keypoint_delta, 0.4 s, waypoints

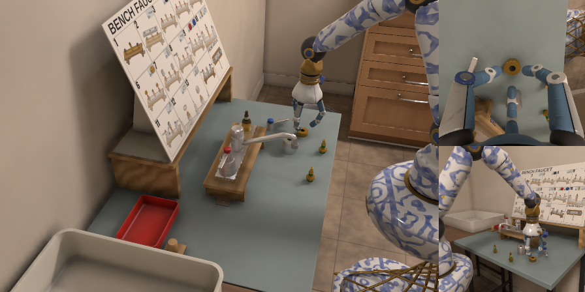R 250 822 1177, -3 100 -2, 41 -1 -91, 42, tips 0 -29 146, 25 14 146, -25 14 146. Base. Camera 871, -1 61 79, 100 2 0

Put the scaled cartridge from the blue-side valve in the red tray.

R434409477487499494446490475t500499500i500500500m500500500 B500500500
